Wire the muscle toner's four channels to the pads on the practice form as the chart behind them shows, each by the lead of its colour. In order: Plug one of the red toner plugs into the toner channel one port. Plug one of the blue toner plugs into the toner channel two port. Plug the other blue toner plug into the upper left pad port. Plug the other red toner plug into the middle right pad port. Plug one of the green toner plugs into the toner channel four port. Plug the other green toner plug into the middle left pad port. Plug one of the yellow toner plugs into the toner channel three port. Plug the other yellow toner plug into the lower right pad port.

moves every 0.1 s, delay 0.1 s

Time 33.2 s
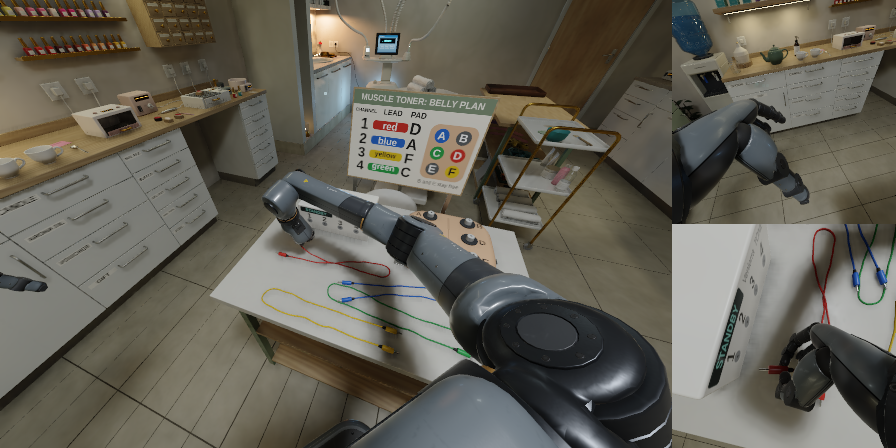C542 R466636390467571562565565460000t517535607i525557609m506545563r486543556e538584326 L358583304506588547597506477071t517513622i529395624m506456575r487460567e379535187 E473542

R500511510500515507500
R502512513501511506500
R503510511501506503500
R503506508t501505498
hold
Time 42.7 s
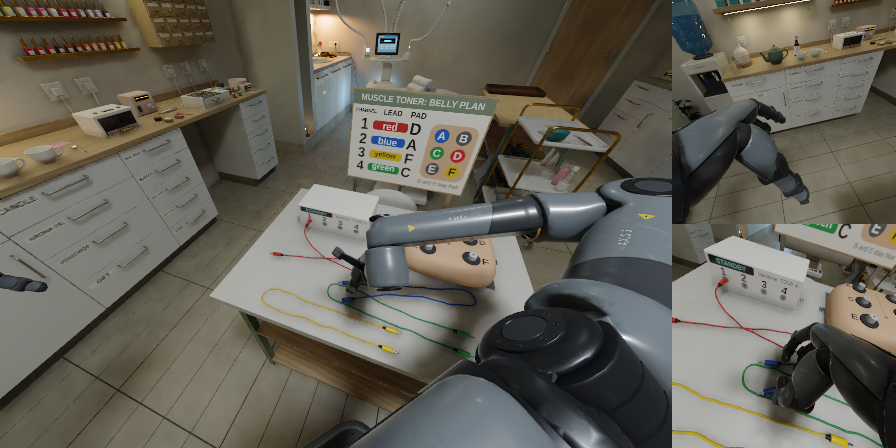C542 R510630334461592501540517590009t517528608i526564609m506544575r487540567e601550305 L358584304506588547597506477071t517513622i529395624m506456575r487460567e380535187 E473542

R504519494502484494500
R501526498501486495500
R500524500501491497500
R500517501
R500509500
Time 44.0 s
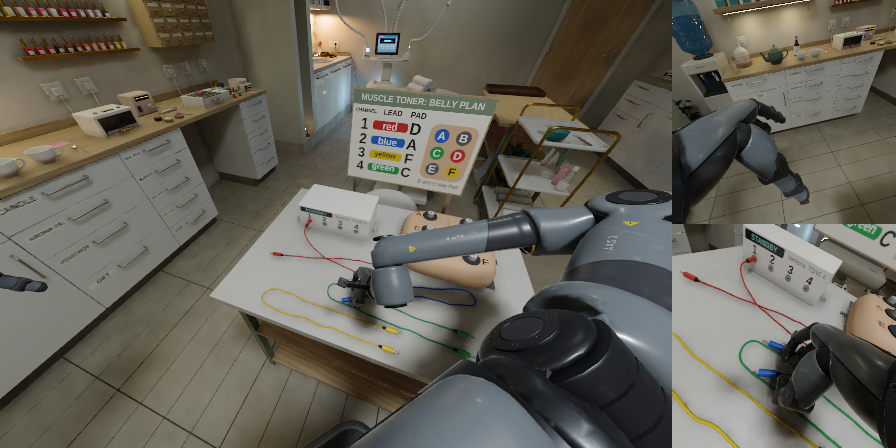C542 R512642332470595495518511598009t517528608i526564609m506544575r487540567e602554304 L358584304506588547597506477071t517513622i529395624m506456575r487460567e379535187 E473542

R494511500500502500500
R494514500500502500500
R495513500
R497510500
R499508500
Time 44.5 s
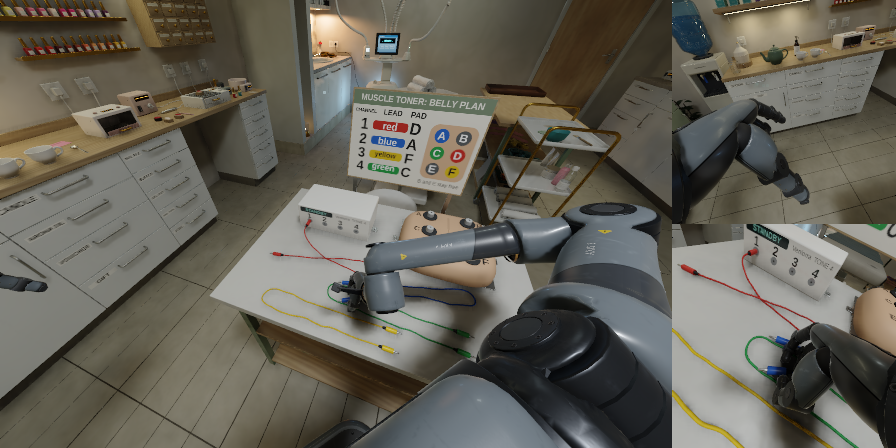C542 R509648332469595495520512597009t517528608i526564609m506544575r487540567e599562307 L358584304506588547597506477071t517513622i529395624m506456575r487460567e379535187 E473542

R500507500
R501507500t500503500i500497500
Rt500500501i500496500
hold
Ri500496501
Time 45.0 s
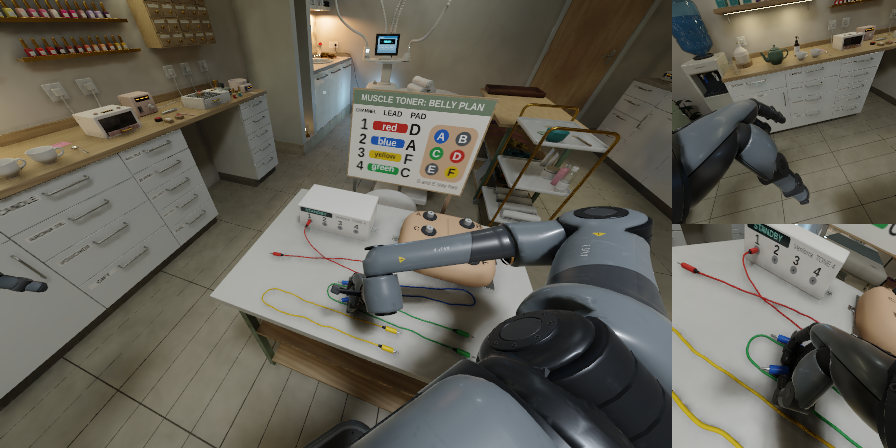C542 R508650333469595496520511597008t517528607i525562608m506544575r487540567e599563307 L358584305506588548597506477071t517513622i529395624m506456575r487460567e379535188 E473542

Rt500500501i500496501
hold
Ri500496501
Ri500496501
Ri500496501
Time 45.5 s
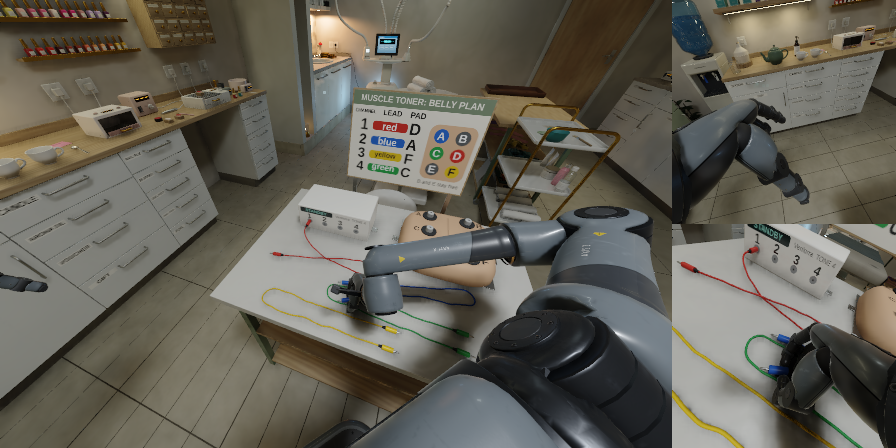C542 R508650333469595495520511597005t518528607i525556608m506544575r487540567e599563307 L358584305506588548597506477071t517513622i529395624m506456575r487460567e379535187 E473542

hold
Rt500503500i500498499m500500499
Rt500507498i500496497m500500497r500500497
Rt500509498i499494496
Rm500500497r500500497
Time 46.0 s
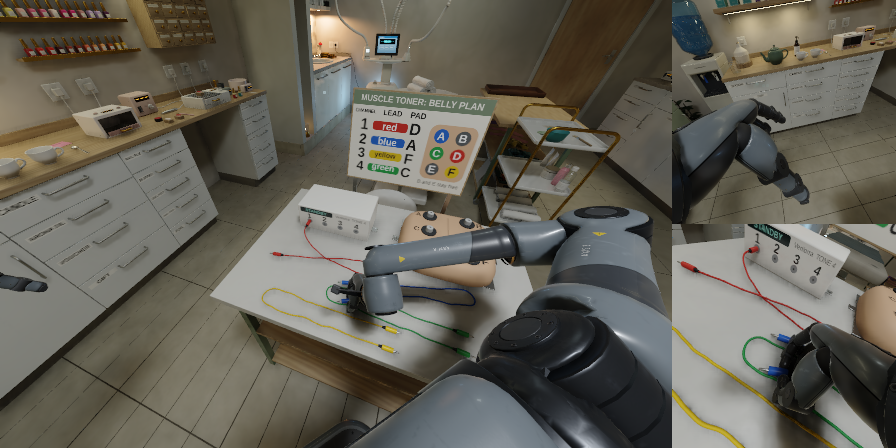C542 R508650332469595495520511597002t518530607i524553608m506544574r487540566e599563307 L358583305506588548597506477071t517513622i529395624m506456575r487460567e379535188 E473542

Rm500500497r500500497
Ri500493497m500500497r500500497
Rt501507498m500500497r500500497
R501505502t501509497i499492496m500500497r500500497
R501499502t501511497i499491495m500500497
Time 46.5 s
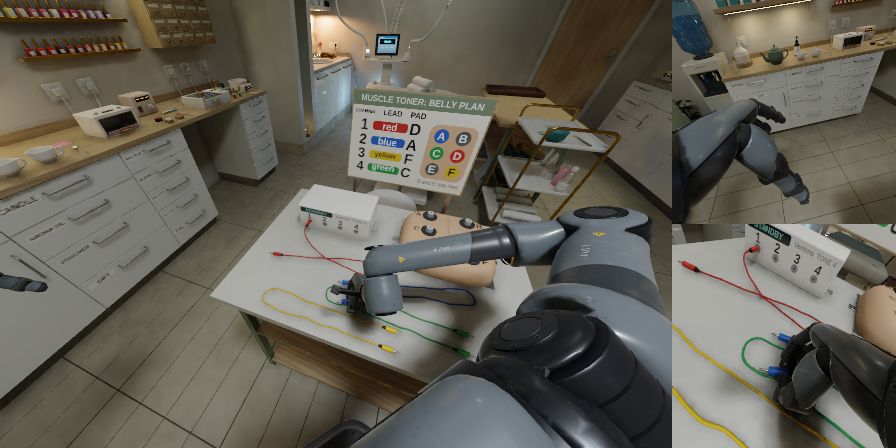C542 R508650332469595495520512597001t518531607i524552608m506544569r487540561e599563307 L358583305506588548597506477071t517513622i529395624m506456575r487460567e380535188 E473542

R501492502500502500500i499490494m500500497r500501497
R500483502500505501500t501512496m500500497
R500475500501508502500t502508497i499492496m500500497
R500473498500513503500t502505498i500494497r500501499
R500474499500517504500t502506498
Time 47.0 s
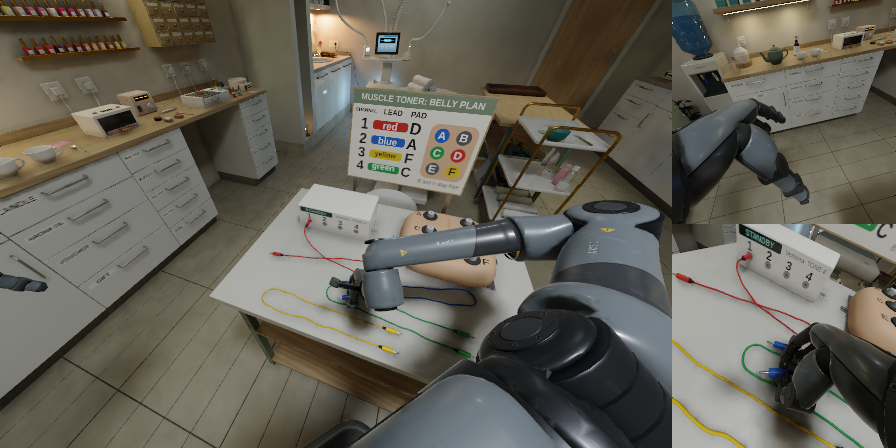C542 R508643332468595497527512596000t516532607i524552609m506544565r487541557e600560306 L358583304506588547597506477071t517513622i529395624m506456575r487460567e379535187 E473542

R499478502500518504500t502507497i499493496m500501499r500502499
R497483505500518504500t502508497i499492496
R495487508500518505500t502510496i499491494
R494489511500519505500i499490494
R492492514500518504500t503512495i499489493
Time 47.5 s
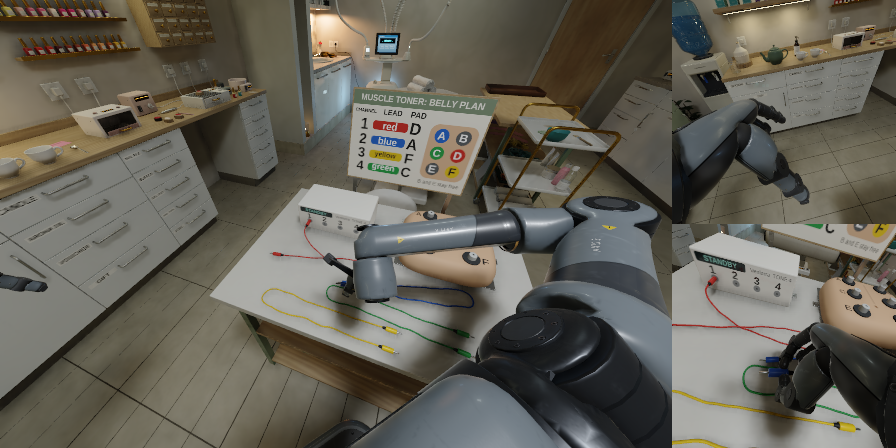C542 R507632334460591509555516582001t516531608i524552609m506545563r486543556e598560309 L358583304506588547597506477071t517513622i529395624m506456575r487460567e379535187 E473542

R490494517500518504500
R489497519500518505500
R489499521500518505500
R488499523500519504500
R488500523500519504500
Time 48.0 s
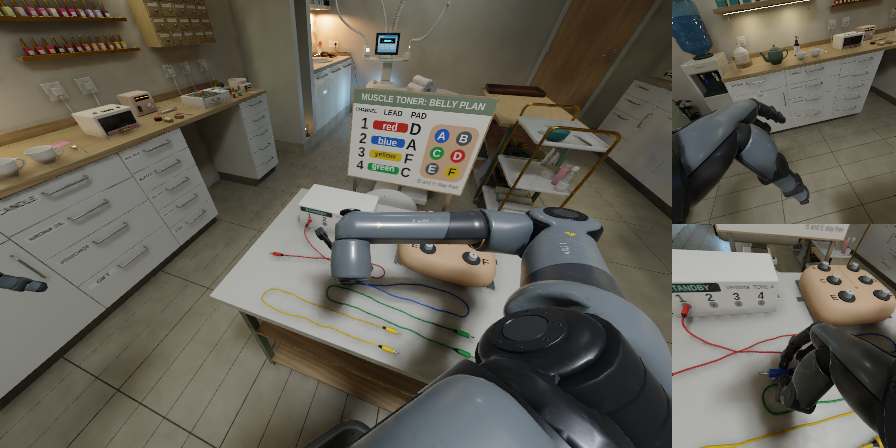C542 R502629344458588522578522559001t515531608i524552609m506545563r486543556e590570314 L358584304506588547597506477071t517513622i529395624m506456575r487460567e379535187 E473542

R487501524500518505500
R487501524500518505500
R486500523500518505500e475507512
R487500523500518504500e475496515
R487500524501518504500e475494514
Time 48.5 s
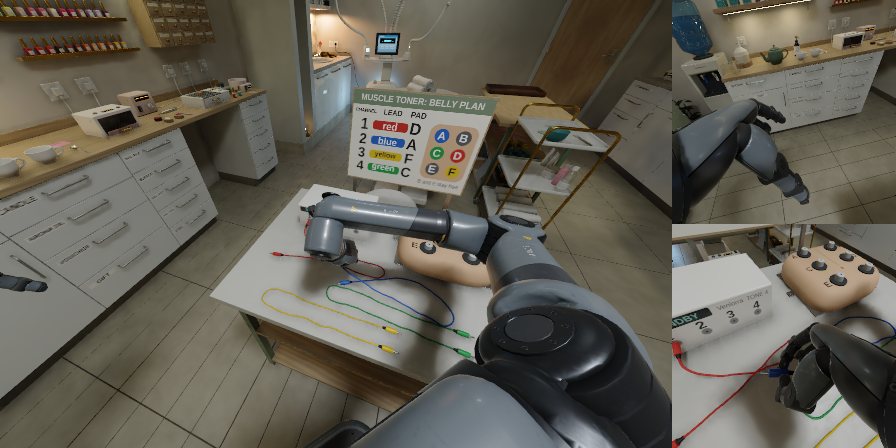C542 R495629357460584536591530529001t515531608i524552609m506545563r486543556e577578320 L358583304506588547597506477071t517513622i529395624m506456575r487460567e379535187 E473542

R487500524500519505500t503510496i499491494e475496512
R487500523500519505500t503511495i499490493e475496511
R487500524500518505500
R487501523500518504500
R487501522500518505500i499491494e474497507
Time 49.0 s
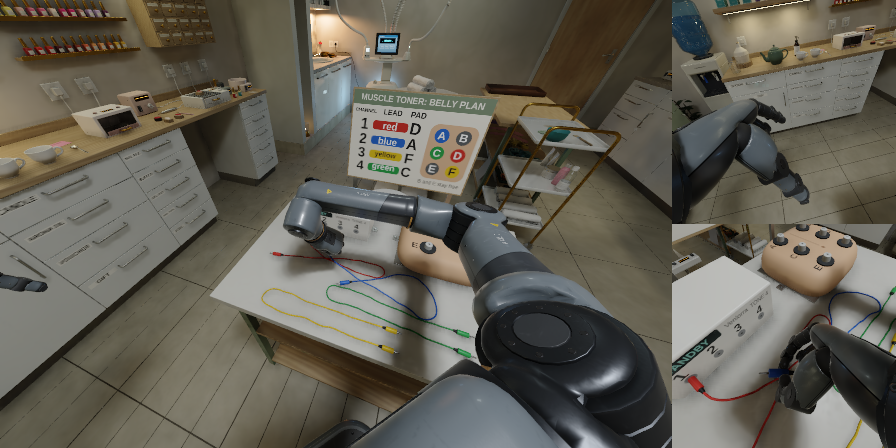C542 R488629370468581548592538497001t515531608i524552609m506545563r486543556e564576327 L358583304506588547597506477071t517513622i529395624m506456575r487460567e379535187 E473542

R488501521501518505500i499490493e475494507
R489502521501518505500e475500504
R490506517500518505500
R491507515500518505500i499491494
R494511511500518505500t504512495i499490493
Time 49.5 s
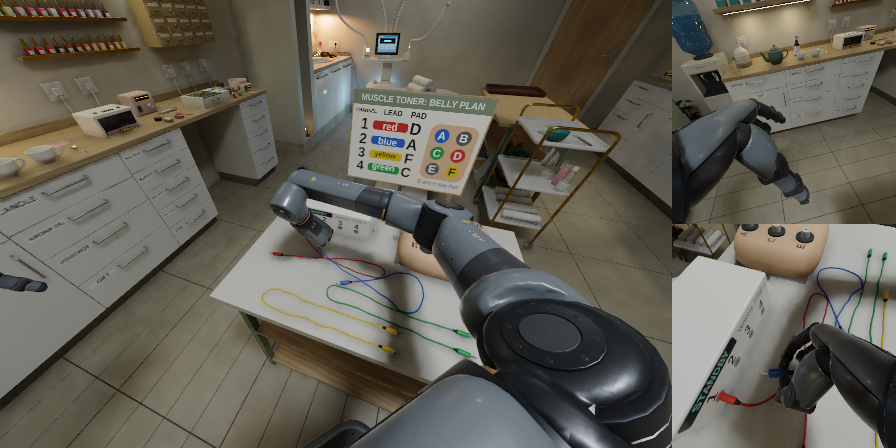C542 R482630382479579557582546467001t515531608i524552609m506545563r486543556e550576329 L358584304506588547597506477071t517513622i529395624m506456575r487460567e380535187 E473542

R496516508500518505500t503510496i499491494
R499522508500517504500t503507497i499494496
R503524510500515504500t503505498i500495497
R504520511501509503500t503506498
R504513511t503507497i500493496
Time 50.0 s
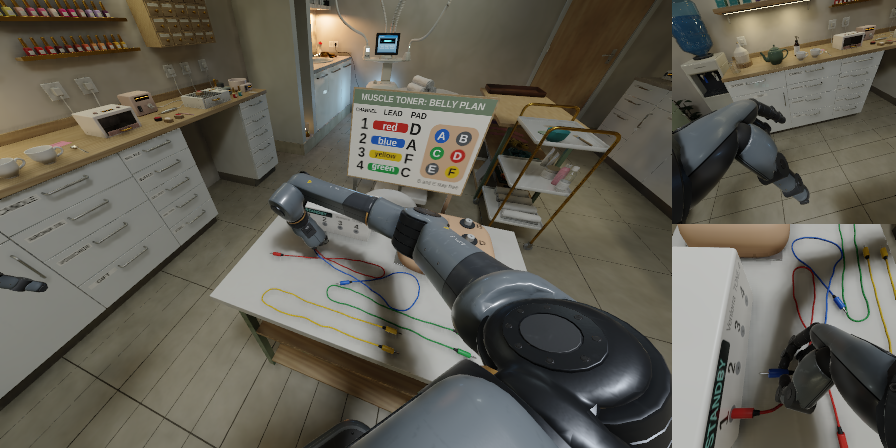C542 R481640387492578562564551443001t516531608i524552609m506545563r486543556e540580328 L358584304506588547597506477071t517513622i529395624m506456575r487460567e380535187 E473542

R503506506500500500500t503509496i500492495
R501501502500500500500t502506498i499495497
Rt502507498i500494497
hold
hold
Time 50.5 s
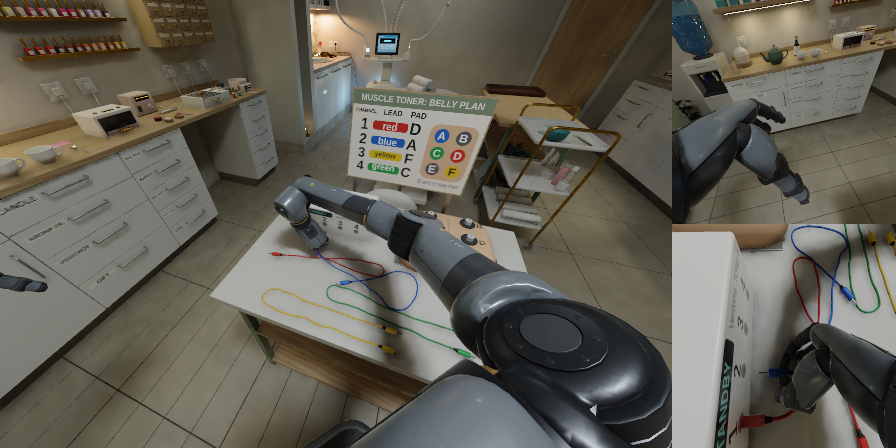C542 R483643390493578562562552441001t516531608i524552609m506545563r486543556e539581328 L358584304506588547597506477071t517513622i529395624m506456575r487460567e380535187 E473542

R503499504
R505498507
R506497509
R505498509
R504498507
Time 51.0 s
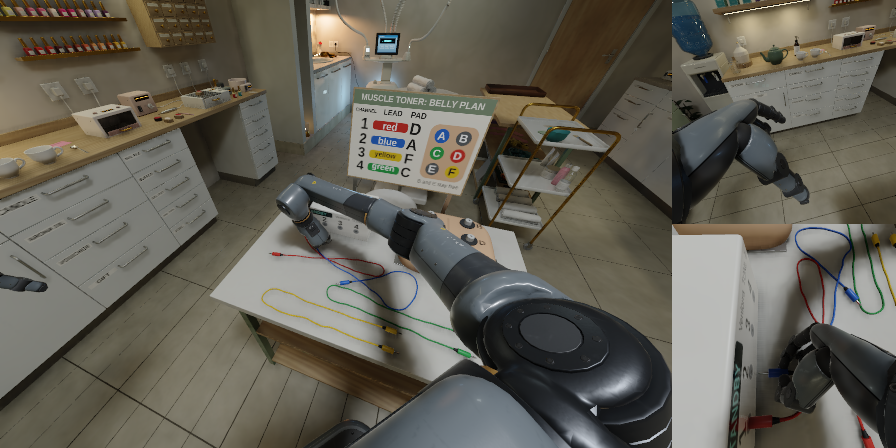C542 R484643393493578562562552441001t516531608i524552610m506545563r486543556e539580328 L358584304506588547597506477071t517513622i529395624m506456575r487460567e380535187 E473542

R502499505
R502497503
R501495501
R501494501t502507497i499492496
R501495501t502509496i499491495
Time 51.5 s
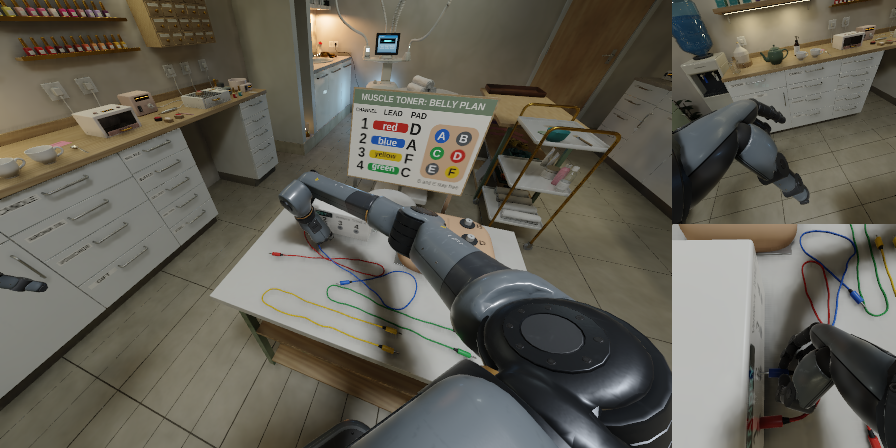C542 R486641395493578562562552441001t516531608i524552610m506545563r486543556e539579328 L358584304506588547597506477071t517513622i529395624m506456575r487460567e380535187 E473542

R501496500i499490494
R501498500t503511495i499489493
Rt503512495
Rt504513494i499487491
hold
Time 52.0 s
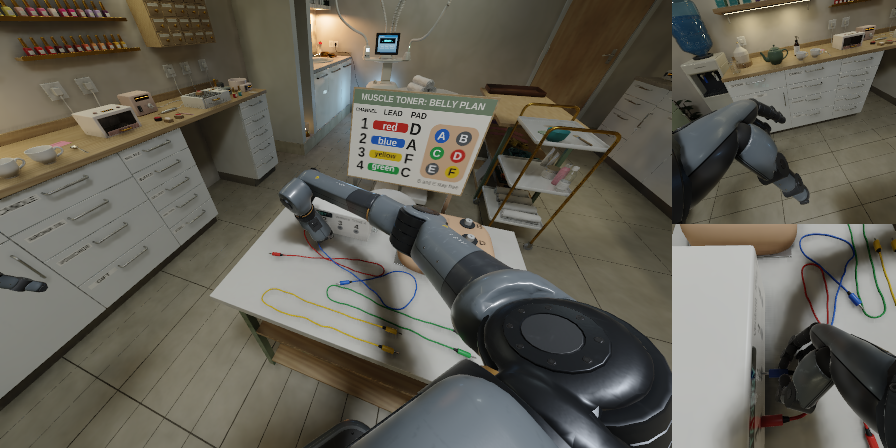C542 R486640395493578562562552441001t515532608i524552610m506545563r486543556e540579328 L358584304506588547597506477071t517513622i529395624m506456575r487460567e380535187 E473542

hold
R501499503499502500500t505519491i499482487m500499501r500499501
R501499505499504501500t506524486i499478482
R501499508499506501500t506524486
R502500510498507501500i498477481
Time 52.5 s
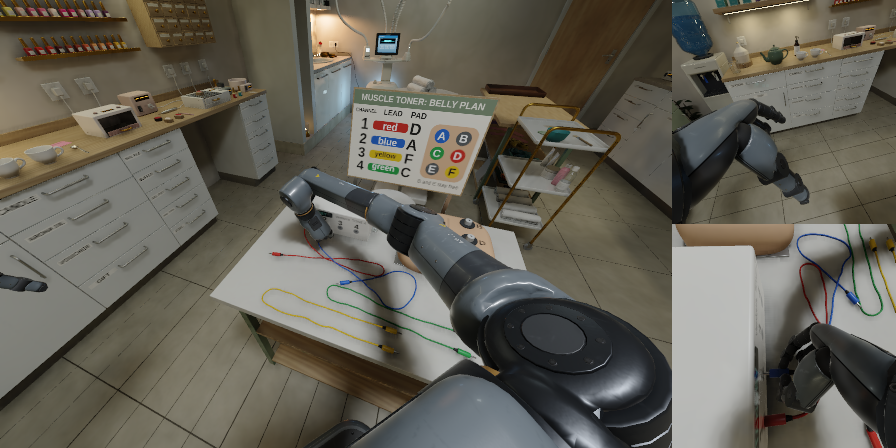C542 R486640396495579561559552438000t514533608i524553610m506544564r486543557e538578329 L358584304506588547597506477071t517513622i529395624m506456575r487460567e380535187 E473542

R502499511498508501500t507524486
R502499512498508501500
R503499512498506500500
R503499512499505500500
R502499512
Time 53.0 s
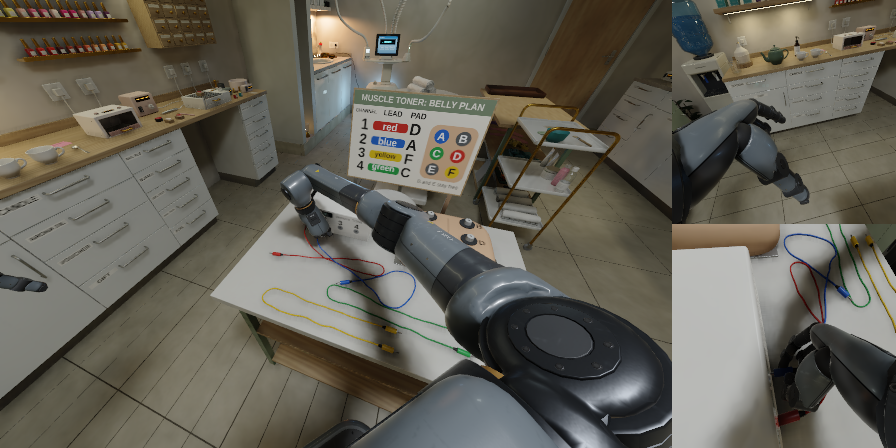C542 R487640399501582557550549429000t510537606i524553611m506544564r486542557e531576329 L358583305506588548597506477071t517513622i529395624m506456575r487460567e380535188 E473542

hold
R501499508502498500500
R502499507503495500500
R502500504503491499500
R502500501504489499500
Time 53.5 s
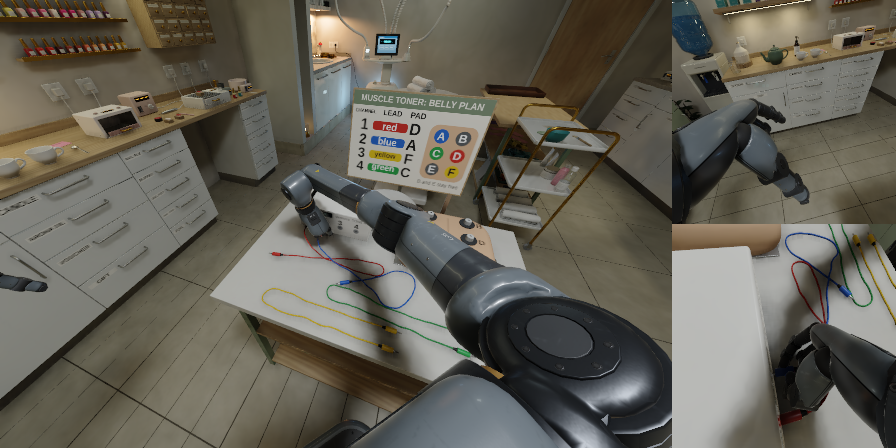C542 R487640399500581559552551431000t509538606i524554611m506544564r486542557e531576329 L358583305506588548597506477071t517513622i529395624m506456575r487460567e380535187 E473542

R501500498503491499500t511519489i498475479m500501499r500501499
R500499498502493499500
R499499498 L499500499
hold
L500500499
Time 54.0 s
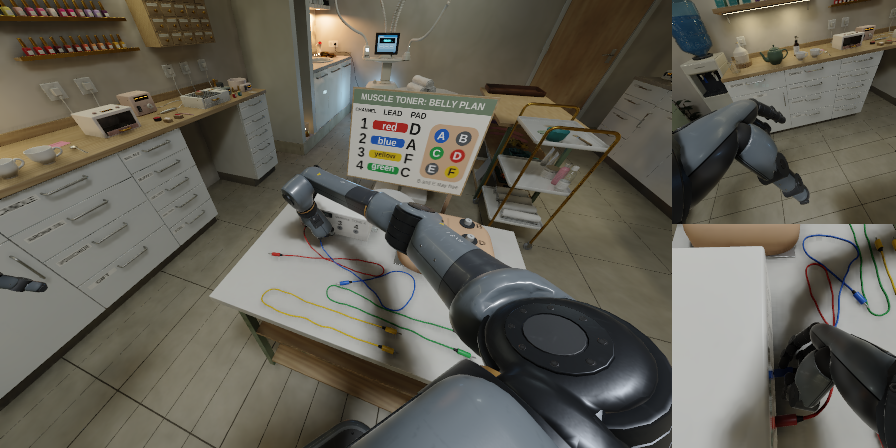C542 R487640398494579562560552439000t510537607i524553611m506545563r486543556e537577329 L358584304506588547597506477071t517513622i529395624m506456575r487460567e379535187 E473542

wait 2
R499499499
Rt511520488i498477480
Rt509514492i499483486m500499503r500499503
R499499500t508502498i500498494m500500506r500499505
R498500498t506493501i501509498m500498508r500498509
R497501495t506492501i501511498m500500506r500499507
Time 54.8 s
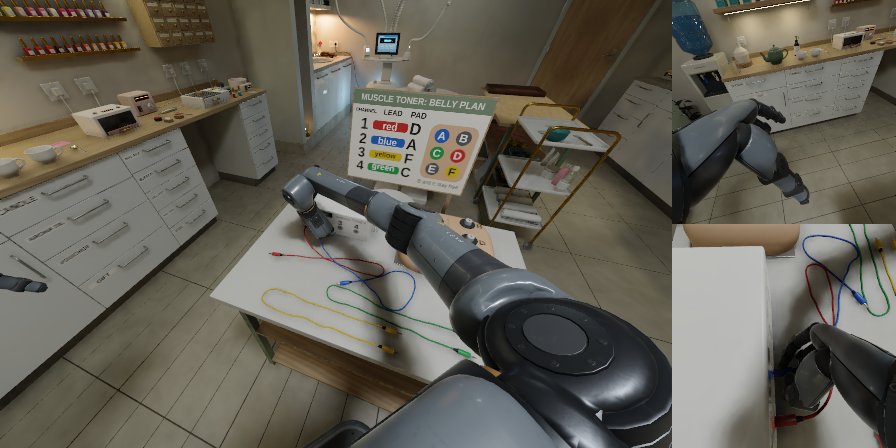C542 R487640399494579561560552439000t510536606i524554611m506545566r487542558e537577329 L358584304506588547597506477071t517513622i529395624m506456575r487460567e380535187 E473542

R497502492t505492501i501510499m500500506r500499507
R497502491t502496501i500505500m500500504r500499506
R497502492t501499500i500501500r500499505
R498502493i500499501r500500501
R499501496m500500501r500500498
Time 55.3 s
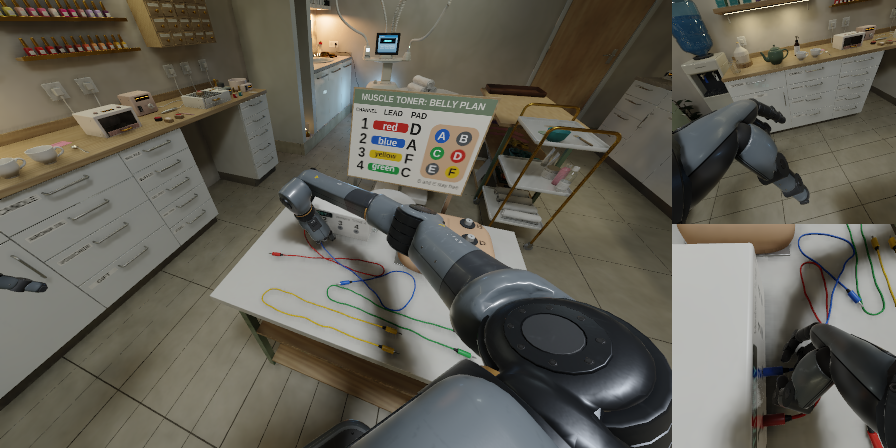C542 R485641395494578562560552440010t518528608i526565608m506544574r487540569e538578328 L358584304506588547597506477071t517513622i529395624m506456575r487460567e380535187 E473542

hold
Rr500500498
Rt500504500i500495500
hold
Ri500495500
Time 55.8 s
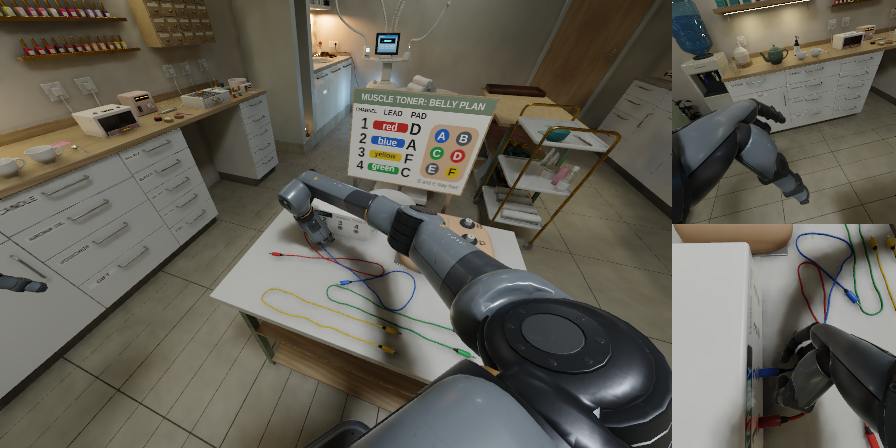C542 R485641394494578562560552440006t518530607i525562609m506544575r487540567e539579328 L358584304506588547597506477071t517513622i529395624m506456575r487460567e380535187 E473542

Rt500502500i500495500
Ri500495500
Rt500497500i500494500
Ri500494500
Ri500494499
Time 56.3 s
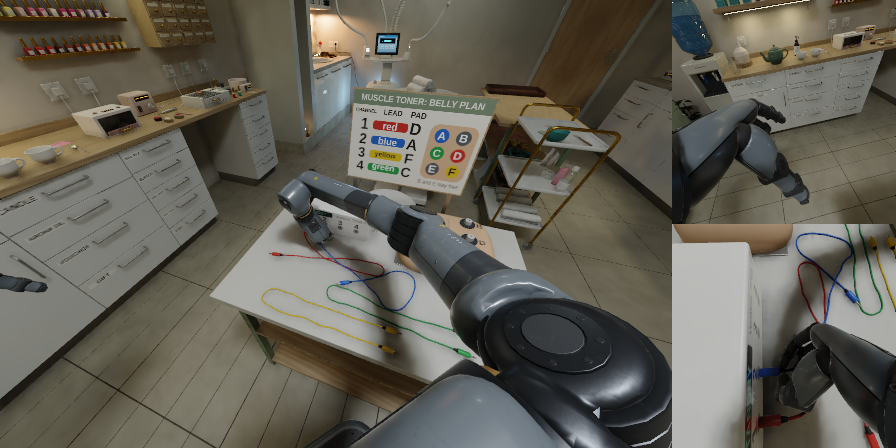C542 R485641394494578562560552440001t517531608i525554609m506544575r487540567e539579328 L358584304506588547597506477071t517513622i529395624m506456575r487460567e380535187 E473542

Rt500501500i500499499
R500500500t500506498i500496497m500500499r500500499
Rt501511496i499492494m500500497r500500497
Rt502515494i499488492
R500500501i499488492m500500497r500500497
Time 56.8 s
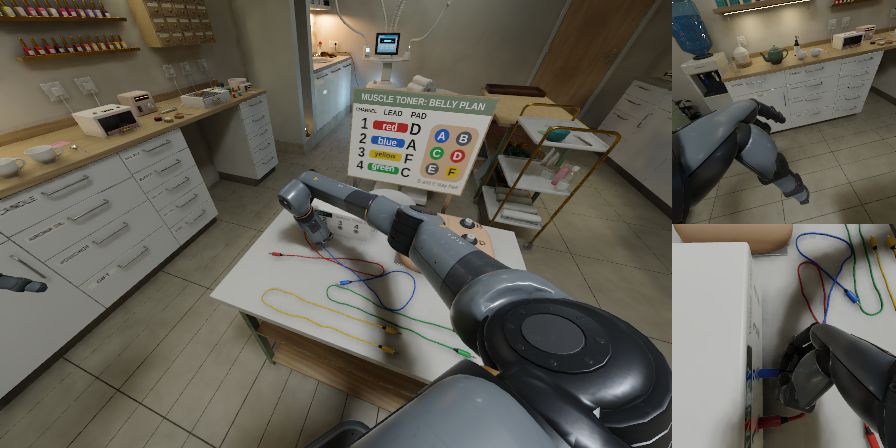C542 R485641394494578562560552440000t517533607i524551608m506544573r487540565e539579328 L358584304506588547597506477071t517513622i529395624m506456575r487460567e380535187 E473542

R501499504t503514494i499487491m500500497r500500497
R502499507t503514493i499485490m500500497r500500497
R503499510m500500497r500500497
R503500510m500500497r500500497
R502501510
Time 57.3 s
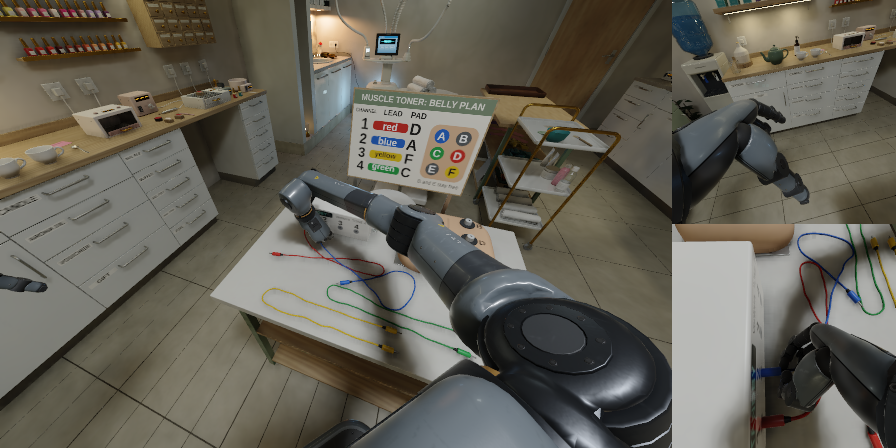C542 R486641396494579561560552439000t516537605i524552609m506544569r487540560e538578329 L358584304506588548597506477071t517513622i529395624m506456575r487460567e380535187 E473542

R502501510t504512495m500500497r500501498
R501500510
R501499510m500500497r500501498
R503498509
R504498509
